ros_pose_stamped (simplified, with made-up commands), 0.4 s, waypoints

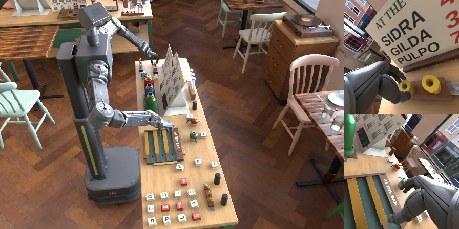R 411 -340 150, 0 1 -100, 87 49 1, 62, tips 13 2 105, 20 77 105, 5 77 105, -8 34 55, -18 33 50. L 421 588 61, -1 0 -100, -87 -49 1, 26, tips 13 -18 105, 20 -57 106, 5 -56 106, -9 -34 55, -18 -33 50. Base. Camera 308 -1495 1312, 9 74 -66, 99 -13 -1
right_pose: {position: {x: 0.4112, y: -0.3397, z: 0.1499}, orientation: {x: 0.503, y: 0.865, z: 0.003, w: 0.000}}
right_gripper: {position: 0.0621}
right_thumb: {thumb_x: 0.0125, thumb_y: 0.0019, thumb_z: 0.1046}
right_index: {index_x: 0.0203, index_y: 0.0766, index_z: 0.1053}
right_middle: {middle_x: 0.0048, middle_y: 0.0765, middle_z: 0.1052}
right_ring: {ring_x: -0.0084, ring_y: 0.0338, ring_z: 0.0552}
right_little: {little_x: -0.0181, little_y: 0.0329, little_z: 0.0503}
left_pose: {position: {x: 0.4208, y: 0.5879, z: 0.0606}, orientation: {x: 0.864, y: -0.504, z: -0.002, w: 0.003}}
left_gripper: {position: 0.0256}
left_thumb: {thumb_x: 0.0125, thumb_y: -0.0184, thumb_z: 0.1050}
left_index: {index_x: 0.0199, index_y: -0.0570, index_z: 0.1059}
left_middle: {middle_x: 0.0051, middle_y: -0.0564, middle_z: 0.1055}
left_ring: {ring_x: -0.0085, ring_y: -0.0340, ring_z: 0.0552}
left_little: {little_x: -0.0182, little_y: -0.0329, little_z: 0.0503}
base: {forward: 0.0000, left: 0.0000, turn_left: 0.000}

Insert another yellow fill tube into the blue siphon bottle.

right_pose: {position: {x: 0.4113, y: -0.3395, z: 0.1499}, orientation: {x: 0.503, y: 0.865, z: 0.003, w: 0.000}}
right_gripper: {position: 0.0627}
right_thumb: {thumb_x: 0.0126, thumb_y: 0.0020, thumb_z: 0.1047}
right_index: {index_x: 0.0203, index_y: 0.0768, index_z: 0.1053}
right_middle: {middle_x: 0.0047, middle_y: 0.0767, middle_z: 0.1053}
right_ring: {ring_x: -0.0084, ring_y: 0.0338, ring_z: 0.0545}
right_little: {little_x: -0.0178, little_y: 0.0330, little_z: 0.0504}
left_pose: {position: {x: 0.4207, y: 0.5885, z: 0.0675}, orientation: {x: 0.864, y: -0.504, z: -0.002, w: 0.003}}
left_gripper: {position: 0.0079}
left_thumb: {thumb_x: 0.0135, thumb_y: -0.0345, thumb_z: 0.1008}
left_index: {index_x: 0.0192, index_y: -0.0528, index_z: 0.1041}
left_middle: {middle_x: 0.0051, middle_y: -0.0486, middle_z: 0.1034}
left_ring: {ring_x: -0.0085, ring_y: -0.0340, ring_z: 0.0522}
left_little: {little_x: -0.0169, little_y: -0.0329, little_z: 0.0478}
